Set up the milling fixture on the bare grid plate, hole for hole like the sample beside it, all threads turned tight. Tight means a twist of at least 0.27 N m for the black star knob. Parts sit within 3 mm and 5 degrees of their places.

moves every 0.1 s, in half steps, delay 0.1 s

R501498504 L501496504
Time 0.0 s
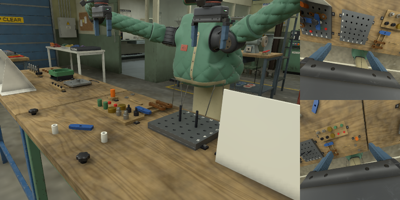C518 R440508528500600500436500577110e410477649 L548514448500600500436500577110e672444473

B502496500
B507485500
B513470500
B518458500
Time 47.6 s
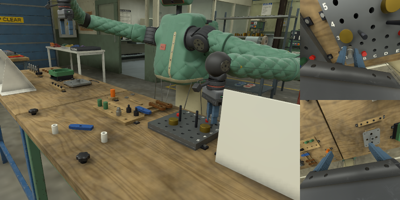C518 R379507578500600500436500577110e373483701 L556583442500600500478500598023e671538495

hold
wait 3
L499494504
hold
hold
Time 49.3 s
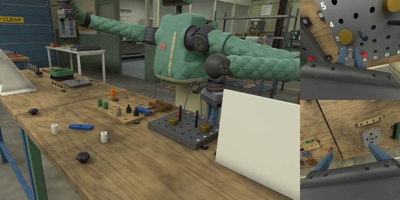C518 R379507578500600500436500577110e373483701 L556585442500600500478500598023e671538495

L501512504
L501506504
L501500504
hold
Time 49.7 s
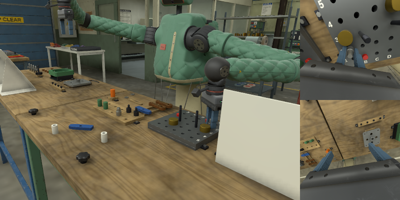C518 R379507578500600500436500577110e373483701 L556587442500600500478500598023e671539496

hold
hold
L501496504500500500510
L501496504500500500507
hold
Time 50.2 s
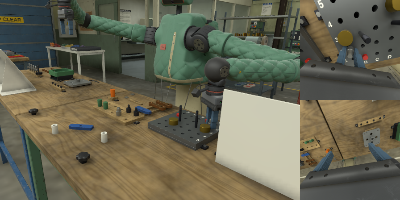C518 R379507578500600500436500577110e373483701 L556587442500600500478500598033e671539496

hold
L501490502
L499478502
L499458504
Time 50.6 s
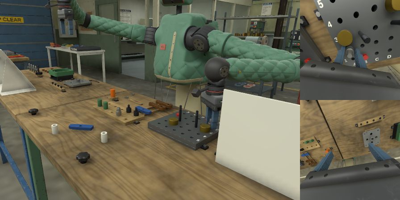C518 R379507578500600500436500577110e373483701 L556587442500600500478500598030e671539496

L498432506
L487420509500502500500
L467424516500506500500
L445446526500510500506
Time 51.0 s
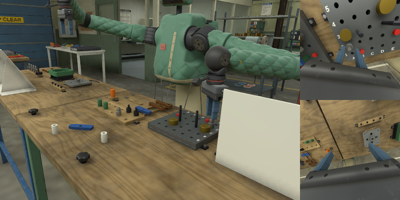C518 R379507578500600500436500577110e373483701 L554574443500600500479500598030e669534492

L428466534500512500500
L421484536500512500500
L419492538500514500500
L419496538500514500500
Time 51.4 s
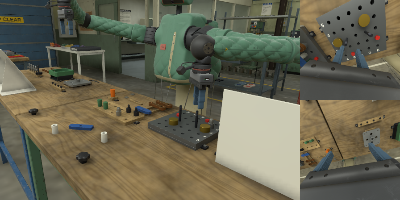C518 R379507578500600500436500577110e373483701 L539569449500600500487500599036e659505483

L415500539501514502500
L405502542501516502500e378362462
L398502545501516502500e365386465
L394502547499518502500e360406467
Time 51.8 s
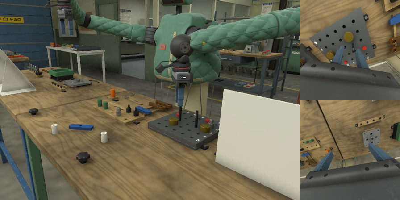C518 R379507578500600500436500577110e373483701 L521569456500600500498500600036e639478476

L392504547499518502500
L393504549499518502500
L394502547501518502500e352440486
L402502546502516501500e361450493
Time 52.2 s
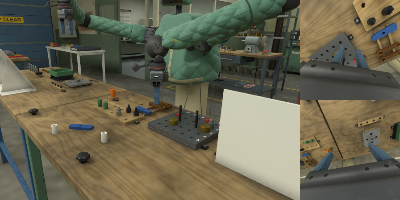C518 R379507578500600500436500577110e373483701 L499570464501600499510500600036e613464471

L403502544499516502500
L401510543499516502500
L401520543499516502500
L406538540500516500500
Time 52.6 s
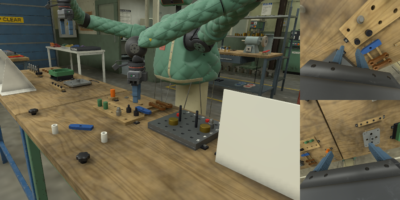C518 R379507578500600500436500577110e373483701 L478572472500600500521500598036e588457470

L422552534500514500500
L445564526501510502500
L473562513
L495546505
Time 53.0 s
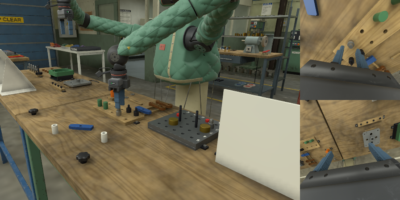C518 R378508578500600500436500577110e373483701 L463584477500600500529500596036e570461469

L501528502
hold
L502502501
hold
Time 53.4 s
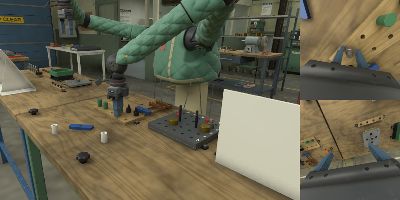C518 R379507579500600500436500577110e373483701 L463589478500600500530500596036e568463469

hold
hold
hold
L504498501
L504498499
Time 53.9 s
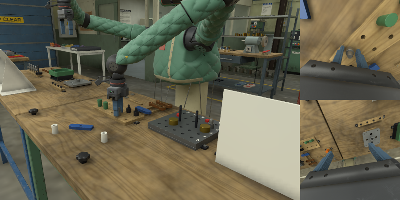C518 R379507578500600500436500577110e373483701 L463589478500600500529500596036e569463469

hold
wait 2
L501496502500500500464
hold
hold
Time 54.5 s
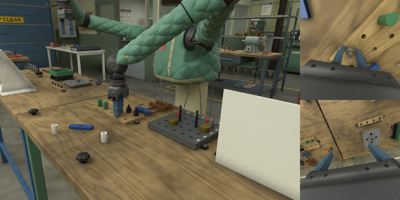C518 R379507578500600500436500577110e373483701 L463589477500600500529500596026e569463469

L502498501
L502494501
L502480501
L506464500
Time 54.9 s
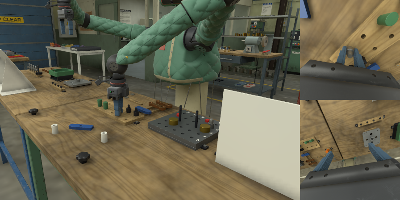C518 R379507578500600500436500577110e373483701 L463588477500600501529500596023e569462469

L518448495
L539444486
L569456475
L593470463
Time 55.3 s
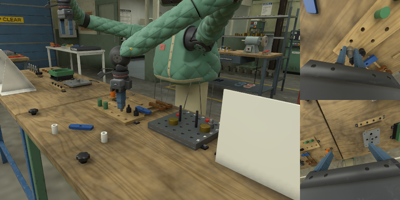C518 R379507579500600500436500577110e373483701 L471579475500600500529500596023e581459469

L605482458
L608486455e605528496
L607488457e606534498
L607488457e607538503
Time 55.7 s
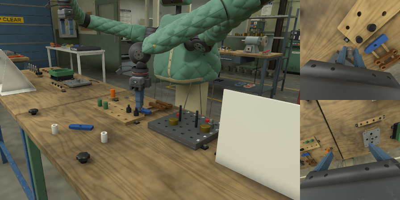C518 R379507578500600500436500577110e373483701 L492576466499600500530500596023e607464470

L604492460e602542507
L595498464e589542510
L573516475e557540505
L548530482
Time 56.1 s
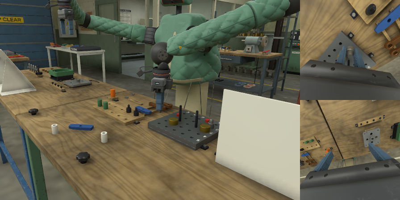C518 R379507578500600500436500577110e373483701 L511577459499600501530500596023e629474473

L522532494
L506522500
L501510502
hold
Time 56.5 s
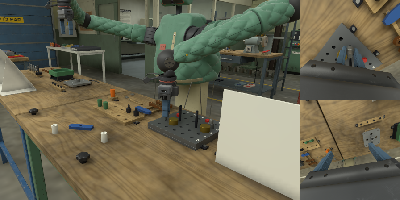C518 R379508578500600500436500577110e373483701 L514583458500600500529500596023e630476472

hold
hold
hold
hold
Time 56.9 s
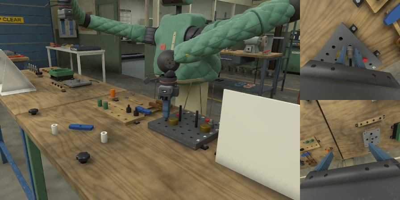C518 R379507578500600500436500577110e373483701 L515583458500600500529500596023e630476473

L499496504
L498496506
hold
hold
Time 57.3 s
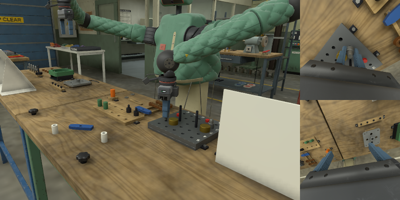C518 R379507578500600500436500577110e373483701 L514583458500600500529500596023e630476472

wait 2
L502498501
L502500501
L501504502
L501506502
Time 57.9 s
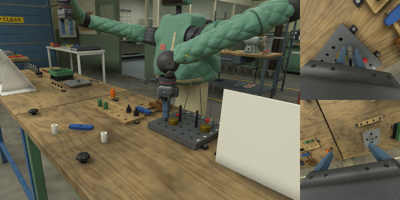C518 R379507578500600500436500577110e373483701 L514584458500600500529500596023e630476472

L501508502
L501510502
L501514502
L499516502
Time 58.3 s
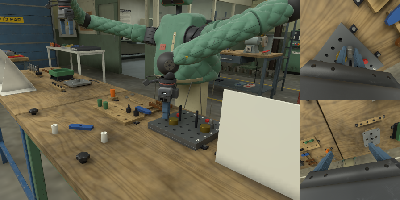C518 R379507578500600500436500577110e373483701 L514586458500600500529500596023e628477472

L499506502
hold
hold
hold
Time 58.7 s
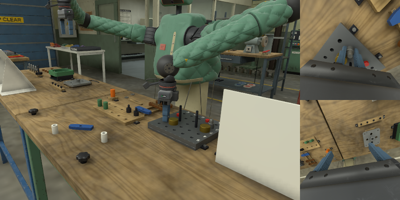C518 R379507578500600500436500577110e373483701 L514587458500600500529500596023e628477472

hold
L501498502498500499510
L501498502498500499507
hold
hold
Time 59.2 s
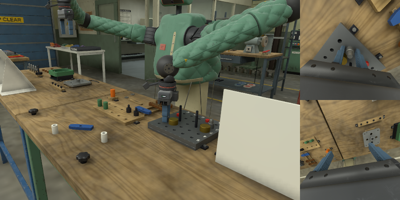C518 R379507578500600500436500577110e373483701 L514588458500600500529500596030e628476471

L501488504
L501474504
L496450505
L492424508
